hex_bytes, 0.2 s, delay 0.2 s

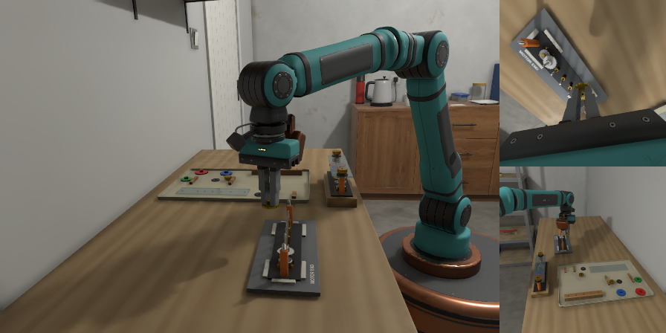R 29 255 652, 0 100 1, -85 -1 53, 10. Camera 1160, -1 27 96, 100 5 0

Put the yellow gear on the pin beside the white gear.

8457A7880800800800FFF
